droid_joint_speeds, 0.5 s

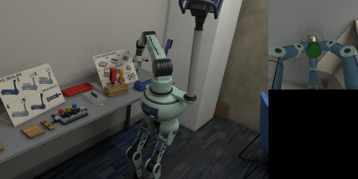R joints 126 71 54 13 64 -133, -395 -543 52, 12 0 -99, 99 1 12, 25, tips 0 -20 146, 18 10 146, -18 10 146. Torso joints 283. Base. Camera 1342 917 920, -69 -58 -43, -67 74 8

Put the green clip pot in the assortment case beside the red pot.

[0.04, -0.28, 0.36, 0.02, -0.09, 0.09, 0.93, 0.000, 0.000, 0.000, 0.000, 0.000, 0.000, 0.000, 0.000, 0.000, 0.000, 0.000, 0.000, 0.000]
